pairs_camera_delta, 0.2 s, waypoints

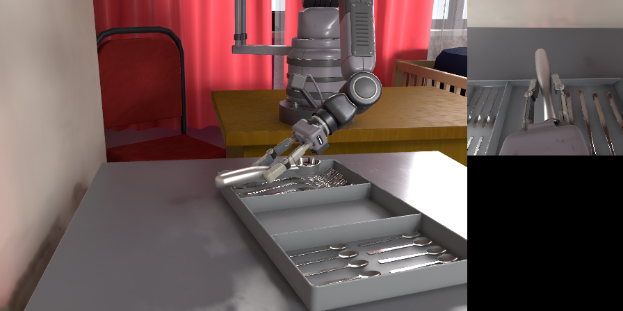R 54 21 765, -77 62 -17, -46 -35 82, 23. Camera 336, -1 -96 -29

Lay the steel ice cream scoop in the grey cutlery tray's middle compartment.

position x=+47 y=+7 z=-9 rotation rx=-0.2 ry=+5.6 rz=+1.5 grip=-23
